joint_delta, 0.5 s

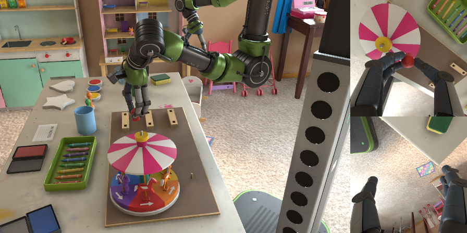R joints 2 49 28 -1 -116 -2, 650 -239 176, 2 0 -100, 100 0 2, 126, tips 0 -75 146, 12 74 147, -12 74 147. L joints 66 -4 123 38 -102 113, 286 526 257, -1 9 -100, 97 -22 -3, 17, tips 0 18 144, 12 -16 147, -12 -17 146. Torso joints 748. Base. Camera -336 1076 707, 56 -66 -50, -76 -65 0

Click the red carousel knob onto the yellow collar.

R500501499500501500500 L592519507496469509485t500480492i500517493m500518492 B500500500
